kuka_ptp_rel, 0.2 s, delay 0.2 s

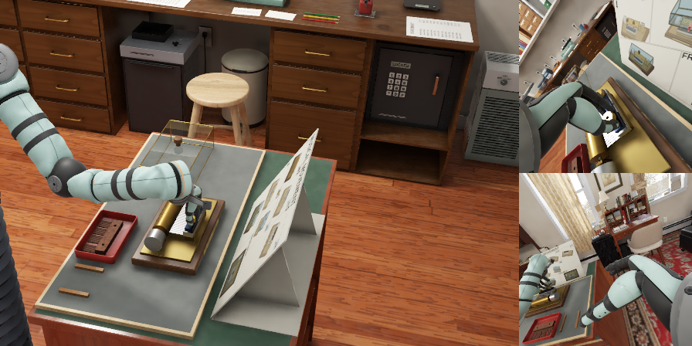R joints 18 71 -14 132 -110 38 -115, 412 -136 1079, -5 91 -41, 99 0 -10, 81, tips 13 -10 103, 18 89 104, 3 90 105. L joints 51 4 28 70 9 -151 147, 523 402 904, 0 0 -100, 42 -91 0, 15, tips 13 -23 105, 18 -49 106, 3 -52 105. Torso joints 274. Base. Camera 1328 -485 1894, -46 67 -58, 81 59 4

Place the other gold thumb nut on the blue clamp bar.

R: PTP_REL {A1 0.06, A2 -0.02, A3 -0.05, A4 -0.03, A5 -0.02, A6 0.02, A7 0.00}
L: PTP_REL {A1 0.02, A2 0.09, A3 -0.06, A4 -0.27, A5 0.00, A6 0.20, A7 0.03}
L: GRIP(0.0)
L: SET_thumb({thumb_x -0.1, thumb_y -1.0, thumb_z -0.5})
